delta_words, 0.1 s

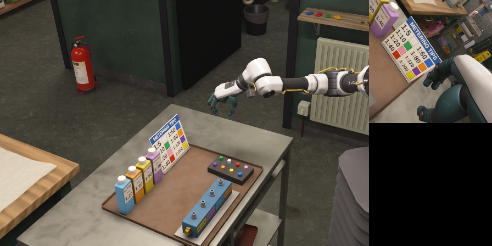R 80 992 1533, -12 98 14, -98 -14 14, 35, tips 15 20 124, 24 68 126, 6 72 125, -10 40 66, -21 39 60. Base. Camera 1198, -3 56 83, 100 6 0

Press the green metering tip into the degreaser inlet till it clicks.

R left 2 down 20 near 12 tipnear 1 ccw 2 tipright 1 close 12t500509500i500496500m500495500r500500500l501500500 B500500500
